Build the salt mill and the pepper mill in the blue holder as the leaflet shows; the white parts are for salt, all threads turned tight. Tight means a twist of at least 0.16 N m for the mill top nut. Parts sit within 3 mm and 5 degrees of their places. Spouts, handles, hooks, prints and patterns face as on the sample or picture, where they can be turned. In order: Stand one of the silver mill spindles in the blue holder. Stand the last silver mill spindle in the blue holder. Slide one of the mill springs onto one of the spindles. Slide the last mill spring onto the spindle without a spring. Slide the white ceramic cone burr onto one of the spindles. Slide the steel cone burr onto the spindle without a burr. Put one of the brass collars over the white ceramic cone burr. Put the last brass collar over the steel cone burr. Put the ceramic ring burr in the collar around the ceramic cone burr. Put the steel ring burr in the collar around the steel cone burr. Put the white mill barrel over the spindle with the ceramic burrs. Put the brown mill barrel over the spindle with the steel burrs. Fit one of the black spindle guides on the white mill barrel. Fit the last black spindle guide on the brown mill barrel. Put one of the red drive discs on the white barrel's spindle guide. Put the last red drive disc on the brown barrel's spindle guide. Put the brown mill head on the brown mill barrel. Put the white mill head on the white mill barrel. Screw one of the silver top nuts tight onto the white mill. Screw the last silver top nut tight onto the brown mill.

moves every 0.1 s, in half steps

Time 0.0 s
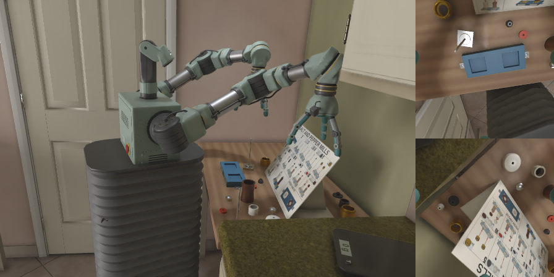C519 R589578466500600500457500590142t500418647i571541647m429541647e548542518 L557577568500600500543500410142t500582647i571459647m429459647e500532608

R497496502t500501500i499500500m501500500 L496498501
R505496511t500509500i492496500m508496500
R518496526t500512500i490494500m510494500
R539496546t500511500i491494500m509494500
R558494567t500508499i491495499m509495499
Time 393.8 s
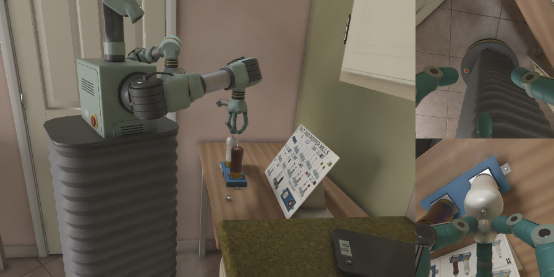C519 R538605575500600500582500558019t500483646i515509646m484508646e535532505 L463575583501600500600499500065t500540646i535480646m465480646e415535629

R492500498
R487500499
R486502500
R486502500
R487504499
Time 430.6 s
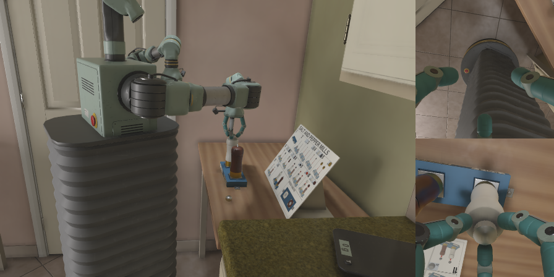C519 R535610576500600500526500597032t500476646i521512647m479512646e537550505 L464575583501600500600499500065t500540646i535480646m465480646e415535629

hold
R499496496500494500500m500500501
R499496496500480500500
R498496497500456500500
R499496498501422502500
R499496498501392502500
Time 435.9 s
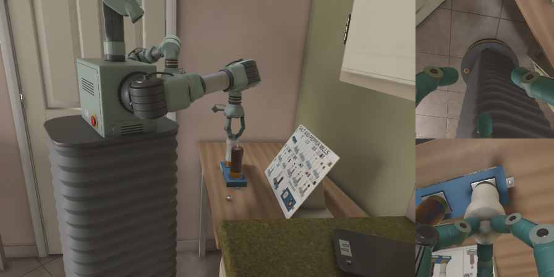C519 R535610576500600500566500576017t500485646i515508646m485509647e535533507 L464575583501600500600499500065t500540646i535480646m465480646e415535629

R499494496500594500500
R498496497500620500500
R499496496500632500500
R498496497500636500500
R499494496500638500500
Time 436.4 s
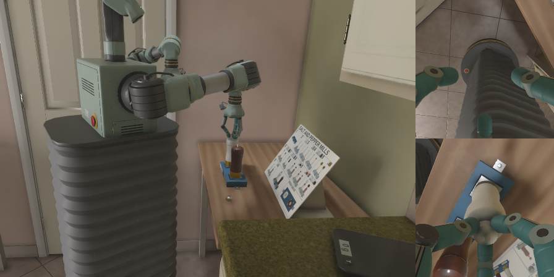C519 R535610576500600500600500502017t500485646i515508646m485510647e535534507 L464575583501600500600499500065t500540646i535480646m465480646e415535629

R499496496500638500500i469485478
R499496496502638499500e502518503
R499496496502638499500
R498496497500638500500
R498496497500636500500
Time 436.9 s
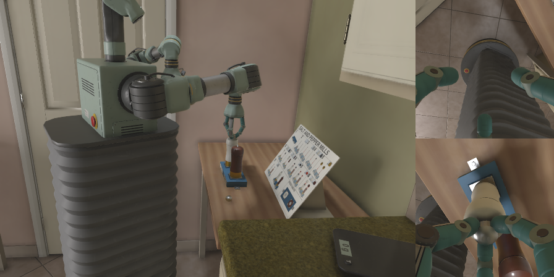C519 R535610576500600500558500419017t500485646i515508646m484509647e536536506 L464575583500600500600500500065t500540646i535480646m465480646e415536629

R498496497500636500500
R498496497500636500500
R498496497500638500500t500522487i469486478m531481476
R499496496500638500500
R499496496500638500500
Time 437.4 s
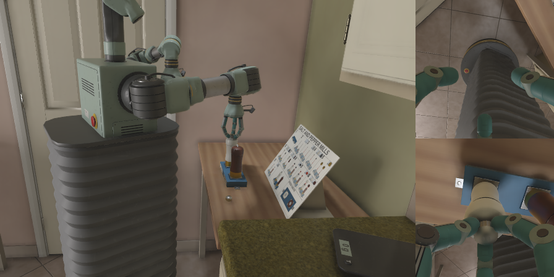C519 R535610576500600500467500405017t500485646i515508646m484509647e536538506 L464575583501600500600499500065t500540646i535480646m465480646e415536629

R499496496500638500500
R498496497500638500500
R498496497500638500500
R498496497500638500500
R499496496499638498500i468488478m531479476e498522504
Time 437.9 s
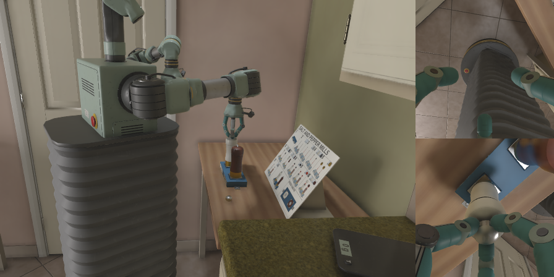C519 R535610576500600500404500473017t500485646i516507646m486511647e536540506 L464575583501600500600499500065t500540646i535480646m465480646e415536629

R499494496500638500500t500521487i468490479m529479477
R499496496500638500500t500521488
R499494496500638500500t500522487i465491478m528476476
R499494496500616500500i464493477m527474476
R498494497500590500500i463495477m526472475
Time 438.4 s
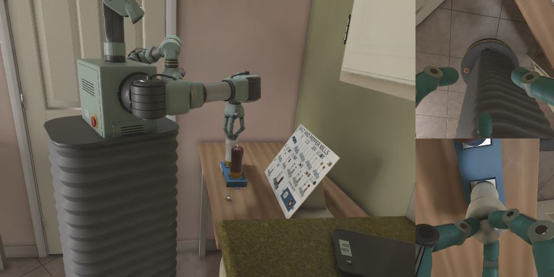C519 R535610576500600500419500558018t500486645i518502646m490515646e537544505 L464575583500600500600500500065t500540646i535480646m465480646e415536629

R498494497500564500500i462497477m523470476
R498496497500482500500
Rt501521487i461499477m522468476
R499496496
hold
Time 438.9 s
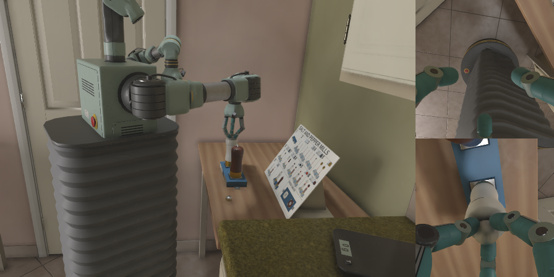C519 R535610576500600500418500557017t500485645i517505646m487513646e537544505 L464575583501600500600499500065t500540646i535480646m465480646e415536629

Rt501521487i463498477
Rt501513493i475496487m519482486
Rt500502499i496499499m504496499
Rt500499500i501500500m500501500
Rt500498500i502501500m498501500
Rt500497499i502502499m497502499
R498498497t500494500i504504500m495502500
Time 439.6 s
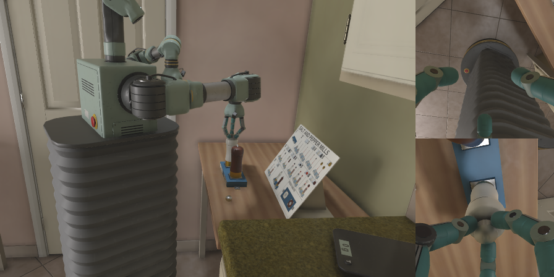C519 R535610576500600500417500556023t500482646i519506646m484514647e537544505 L464575583501600500600499500065t500540646i535480646m465480646e415536629

Rt500492500i504506500m494501500
Rt500493501m495499500
Rt500497501i501504501
Ri500502500
R499490496m499499500
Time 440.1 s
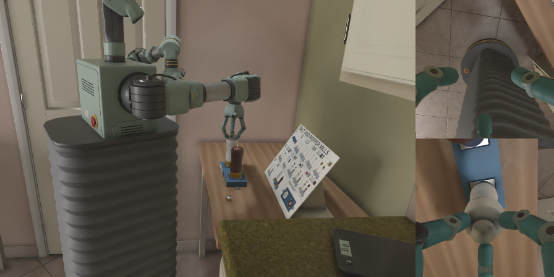C519 R535610576500600500417500556035t500474647i522512647m478514647e537544505 L464575583501600500600499500065t500540646i535480646m465480646e415536629

R499468496
R499446488502498499500
R496436473502490499500
R495440450500480500500
R493458425500468500500
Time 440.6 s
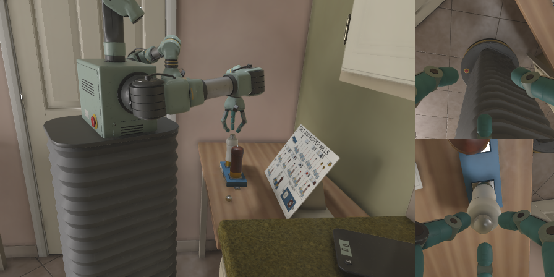C519 R535601572500600500414500551035t500474647i522512646m478513647e539538502 L463575583501600500600499500065t500540646i535480646m465480646e415536629

R492476406500460500500
R491496395500456500500
R490508393500454500500
R490520393498454501500
R489526396498454501500
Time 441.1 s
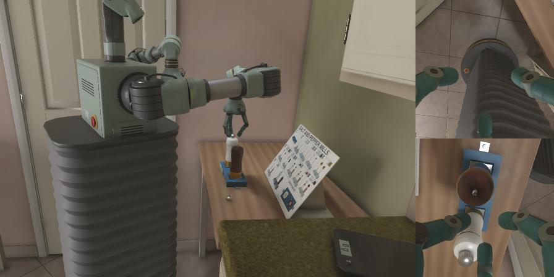C519 R533601551501600501402501522035t500474647i522512646m478513647e548535484 L464575583501600500600499500065t500540646i535480646m465480646e415536629

R489534396498452501500
R489538399500452500500
R490544400500452500500
R491548405501454502500
R492552406498454501500
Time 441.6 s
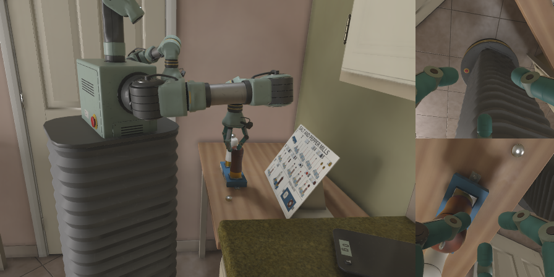C519 R532610532500600501401500489035t500474647i522512646m478513647e554539467 L464575583501600500600499500065t500540646i535480646m465480646e415536629

R491556409498454501500
R490562415498452501500
R491568419500452500500
R491574426500452500500
R492584431500456500500
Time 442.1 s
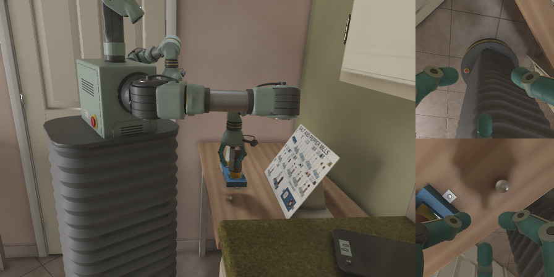C519 R530624515500600500410500456035t500474647i522512646m478513647e555545453 L464575582500600500600500500065t500540646i535480646m465480646e415536629

R493596437500462500500
R496602447500470500500
R494598463
R497580478
R497550488
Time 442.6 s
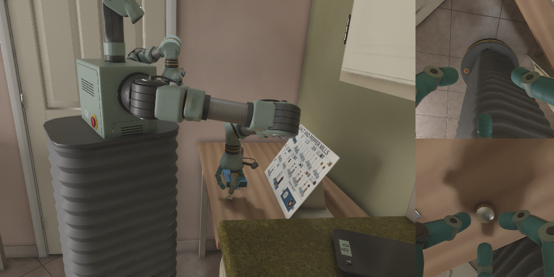C519 R530643507500600500418500442035t500474647i522512646m478513647e555556447 L464575582500600500600500500065t500540646i535480646m465480646e415536629

hold
hold
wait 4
R498498501
hold
hold
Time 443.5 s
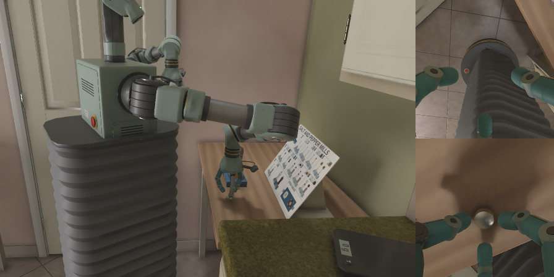C519 R530645507500600500418500442035t500474647i522512646m478513647e555558447 L464575582500600500600500500065t500540646i535480646m465480646e415536629

R498498501
hold
hold
hold
R497512499
R496526498
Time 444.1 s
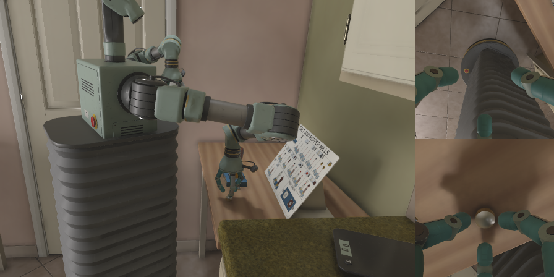C519 R529645507500600500418500442035t500474647i522512646m478513647e554559447 L464575582500600500600500500065t500540646i535480646m465480646e415536629

R496538498
R499538498
R499528498
hold
hold
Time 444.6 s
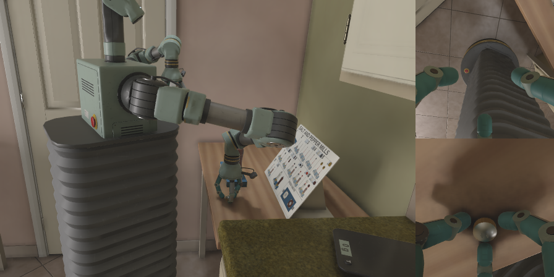C519 R529652507500600500418500442035t500474647i522512646m478513647e554563448 L464575582500600500600500500065t500540646i535480646m465480646e415536629

hold
hold
Rt500506500i496498500m504497500
hold
Rt500506500i496498500m505497500
Rt500506500i496498500m505497500
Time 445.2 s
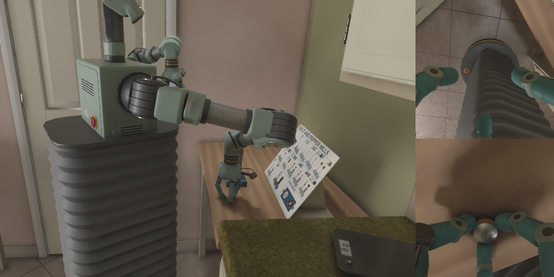C519 R529652507500600500418500442025t500481647i519510646m482510647e554563448 L464575582500600500600500500065t500540646i535480646m465480646e415536629

Rt500506500i496498500m505498500
Rt500506500i496498500m505497500
Rt500503498i497498498m504498498
Rt500506496i491495495m509494494
Rt500510494i486492492m514491491
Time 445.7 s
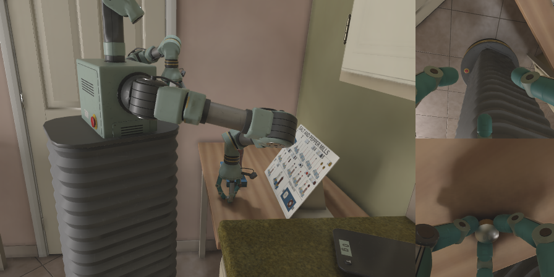C519 R529652507500600500418500442020t500484647i517509646m484509646e554563448 L464575582500600500600500500065t500540646i535480646m465480646e415536629

hold
R499490498m513493493
R499478498t500510495
R499458498500494500500
R498436501500482500500
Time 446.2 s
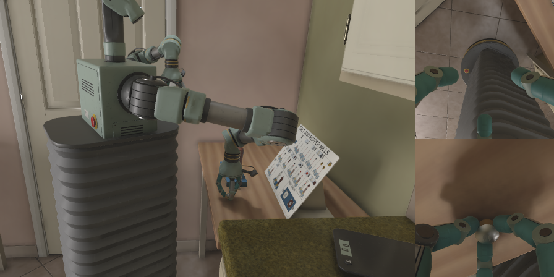C519 R529649507500600500419500441019t500484646i516509646m485509646e554562448 L464575582500600500600500500065t500540646i535480646m465480646e415536629

R498418504500470500500
R500406510500462500500e508422512
R501404516500458500500e506422515
R503404522500456500500e503422522 Le502498499
R503406529500454500500
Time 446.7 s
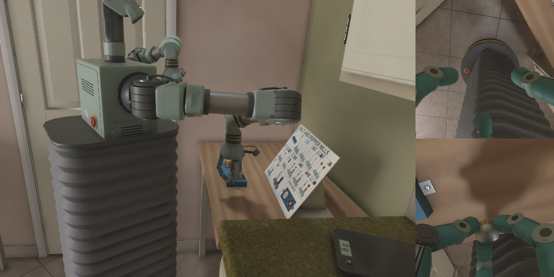C519 R530630510500600500438500422019t500485646i517509646m484508646e555548449 L464575582500600500600500500065t500540646i535480646m465480646e415536629

R505410535500454500500
R506414544500454500500
R508418550500454500500
R509422559500454500500
R511428565500454500500
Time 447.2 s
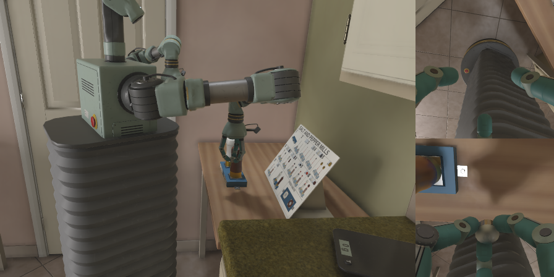C519 R532614520500600500466500406019t500485646i517509646m484508646e554534456 L464575582500600500600500500065t500540646i535480646m465480646e415535629

R512436571500454500500
R513444576500454500500t500509496m514494493
R513452583500458500500
R514460592502462499500
R514476588502472499500
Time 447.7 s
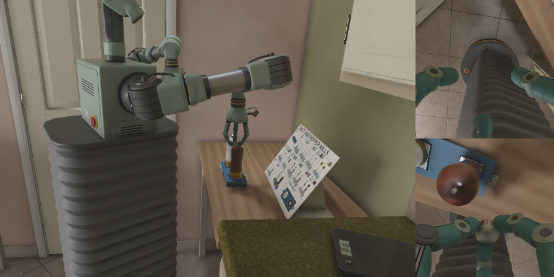C519 R535604537500600500496500400019t500485646i517509646m485509646e551526469 L464575583500600500600500500065t500540646i535480646m465480646e415535629

R512494574
R508506550500492500500
hold
hold
hold
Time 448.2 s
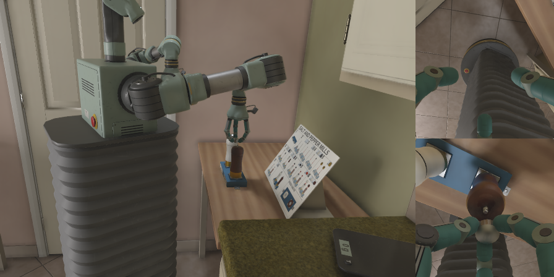C519 R536605546500600500501500400019t500485646i517509646m485509646e549527479 L464575583501600500600499500065t500540646i535480646m465480646e415535629

hold
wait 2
R499498498
R502498499
R504500502
R507500503
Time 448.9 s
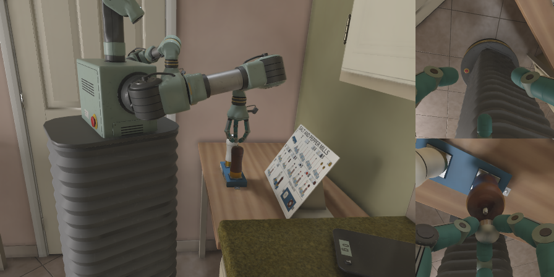C519 R536605546500600500501500400019t500485646i517509646m485509646e549527479 L464575583501600500600499500065t500540646i535480646m465480646e415535629

R508502504
R509502506
R509504506
R508506504502500499500
R504508502i486493493m515495493
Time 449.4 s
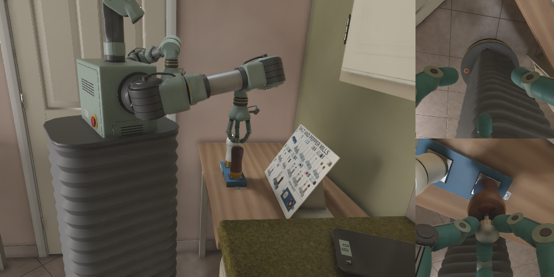C519 R538606547500600500501500400019t500485646i517509646m485509646e549528480 L464575583501600500600499500065t500540646i535480646m465480646e415535629

R503508501
R499508498
R499508498
R498508497
R499506498
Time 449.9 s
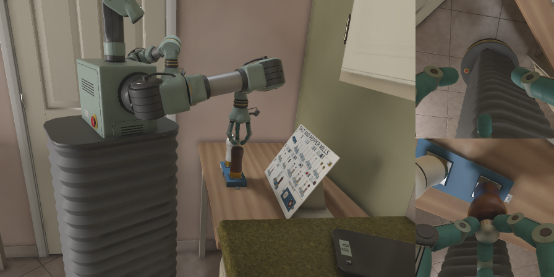C519 R539608548500600500501500400019t500485646i517509646m485509646e549530480 L464575583501600500600499500065t500540646i535480646m465480646e415535629

R501506497
R501506497
R501506497
R499504498
R499506498
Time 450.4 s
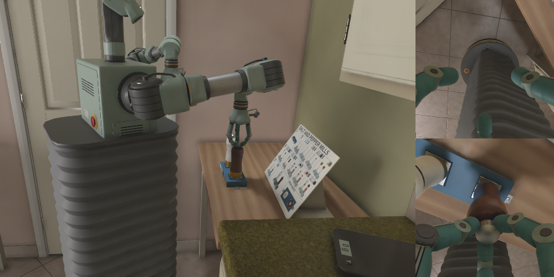C519 R539609548500600500501500400019t500485646i517509646m485509646e549530480 L463575583501600500600499500065t500540646i535480646m465480646e415535629

R499498498
hold
hold
R501498497
Rt500508497i485494493m514493493
hold
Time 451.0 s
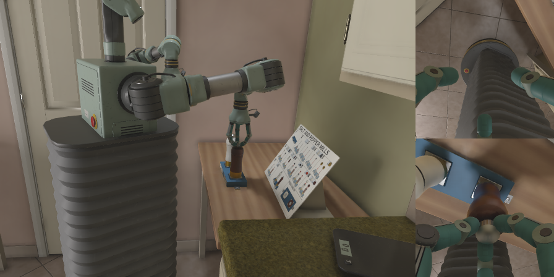C519 R539609548500600500501500400019t500485646i517510646m485509646e549530481 L464575583500600500600500500065t500540646i535480646m465480646e415535629

Rt500505498i491496496m509496496
Rt500501499i499499499m502500499
Rt500499500i501500500m499501500
Rt500497500i502501500m498501500
Rt500496500i503501500m498502500
Rt500493500i506503500m496503500
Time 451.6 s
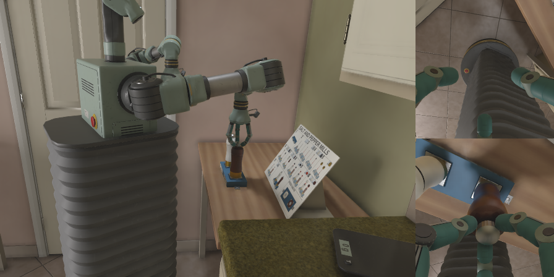C519 R539609548500600500501500400026t500481646i519511646m482511646e549530480 L464575583501600500600499500065t500540646i535480646m465480646e415535629

Rt500493500i504502500m495503500
Ri502501500m496502500
Rt500497500m498500500
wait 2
R500494493
hold
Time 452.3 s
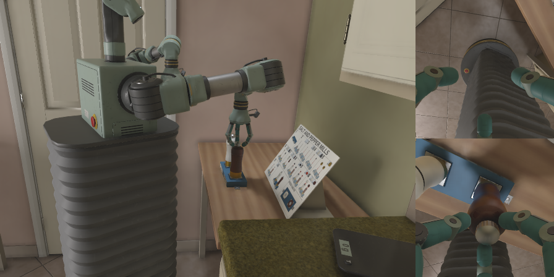C519 R539609548500600500501500400036t500474646i522513646m478513647e549530480 L464575583501600500600499500065t500540646i535480646m465480646e415535629

R500494493
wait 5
R499498496
hold
hold
R499498496
hold
hold
Rt500504500i496498500m504498500
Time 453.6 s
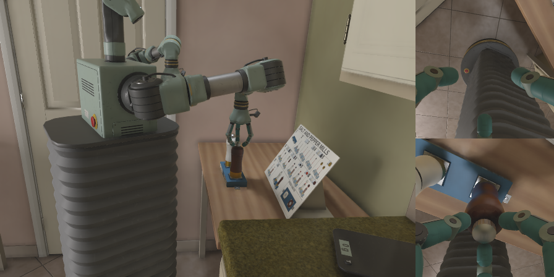C519 R539609547500600500501500400036t500474646i522513646m478513647e549530479 L464575583501600500600499500065t500540646i535480646m465480646e415535629

hold
Rt500504500m504498500
Rt500504500i496498500m504498500
Rt500504500i496498500m504498500
Rt500504500i496498500m504498500
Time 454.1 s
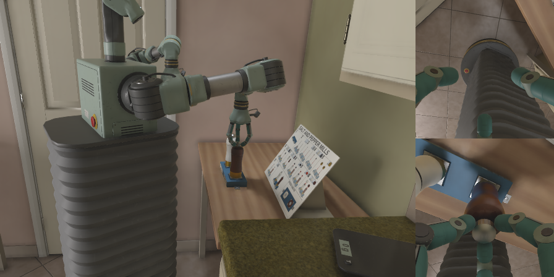C519 R539609547500600500501500400024t500480646i517510646m483510647e549530479 L464575583501600500600499500065t500540646i535480646m465480646e415535629

Rt500499500i496498500m501500500
Ri496498500
Rt500508497i492495496m510494495
Rt500517492i482489488m521488488
R498498497498506501500i482489488
R498496497498518501500t500518491i479488486m523487485
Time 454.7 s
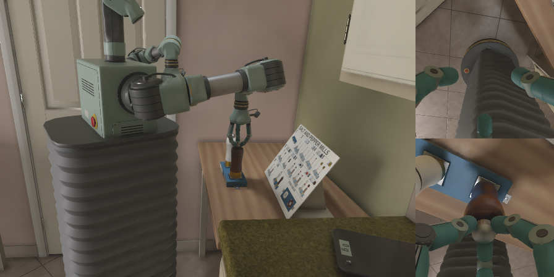C519 R539609547500600500501500400019t500482646i514507646m485509646e549530480 L464575583500600500600500500065t500540646i535480646m465480646e415535629

R498496497498544501500i479489487
R499496498500578500500i479490487m522486486
R499496498500610500500
R499496498500628500500
R498496497500636500500t500518491i477490486m523485485
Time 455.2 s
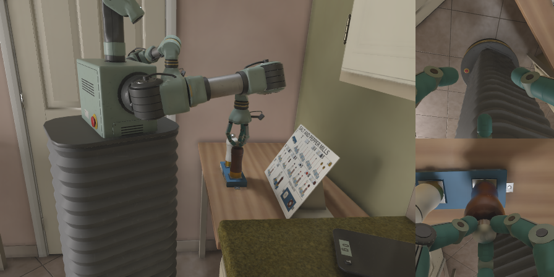C519 R539609547499600500449499414018t500483646i514507646m485510646e550532479 L464575583501600500600499500065t500540646i535480646m465480646e415535629

R499496496500638500500t500520489i474489483m526483482
R499496496500638500500t500522488i471487480m528482479
R499496498500638500500t500523486i470486478m529481477
R499496498500640500500t500523487
R499496498499640498500i470487479
